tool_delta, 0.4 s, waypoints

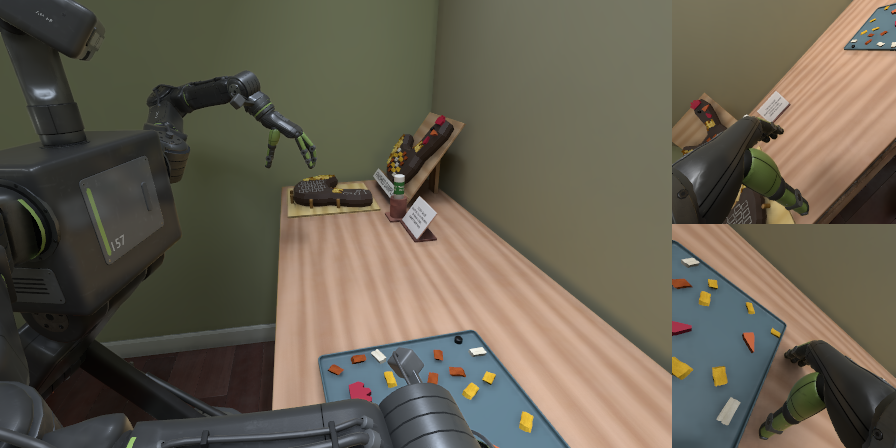R 155 444 196, 0 100 0, 99 0 14, 96, tips 15 -12 123, 21 106 124, 4 106 125, -13 107 122, -28 104 102. L -134 239 933, 0 100 0, -99 0 13, 96, tips 15 12 123, 21 -106 124, 4 -106 125, -13 -107 122, -28 -104 102. Base. Camera 461, -2 41 91, 100 4 0

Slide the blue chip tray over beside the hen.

R501500505t500500500i500500500m500500500r500500500l500500500 L500500500 B500500500
